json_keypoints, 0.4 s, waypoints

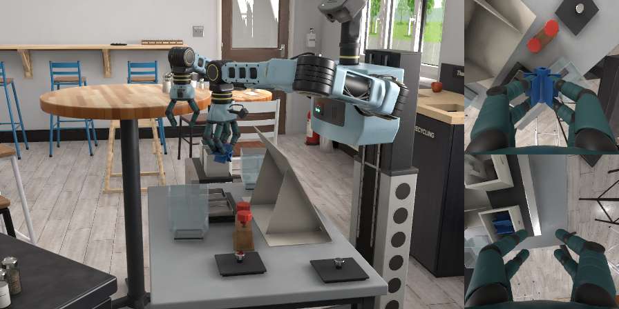R 518 -271 286, 0 0 -100, 95 -31 0, 41, tips 19 -28 131, 19 29 132, -19 28 132, -19 -29 132. L 477 29 266, 0 1 -100, 87 50 1, 12, tips 18 15 128, 19 -13 128, -19 -13 128, -19 14 128. Base. Camera 925 1404 633, -32 -91 -26, -94 33 1
{"right": {"points": [518.5, -271.0, 406.5, 489.3, -261.5, 286.6, 547.0, -280.1, 286.4], "thumb": [18.6, -28.3, 131.2], "index": [18.6, 28.5, 131.7], "middle": [-18.6, 28.5, 131.5], "ring": [-18.6, -28.8, 131.8]}, "left": {"points": [476.6, 27.6, 386.3, 490.4, 36.6, 266.4, 462.9, 20.8, 266.3], "thumb": [18.5, 14.9, 128.2], "index": [18.6, -13.0, 128.3], "middle": [-18.6, -13.4, 128.3], "ring": [-18.6, 13.9, 128.3]}, "base": [0.0, 0.0, 0.000]}

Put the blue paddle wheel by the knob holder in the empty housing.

{"right": {"points": [518.3, -270.8, 406.8, 489.7, -261.9, 286.7, 547.3, -279.9, 286.9], "thumb": [18.6, -28.5, 131.2], "index": [18.6, 28.2, 131.6], "middle": [-18.6, 28.2, 131.5], "ring": [-18.6, -28.9, 131.7]}, "left": {"points": [455.7, -78.7, 408.6, 459.3, -69.2, 288.6, 452.1, -87.9, 288.6], "thumb": [18.5, 4.4, 124.2], "index": [18.6, 4.5, 119.8], "middle": [-18.6, 4.1, 120.3], "ring": [-18.6, -3.5, 120.3]}}
